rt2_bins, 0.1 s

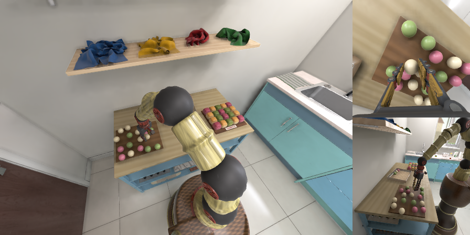R 566 251 942, 10 7 -99, -58 81 0, 42. Base. Camera 49 173 1742, 61 -19 -77, -29 -96 0

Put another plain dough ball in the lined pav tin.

0 142 116 130 129 128 128 174 128 128 128
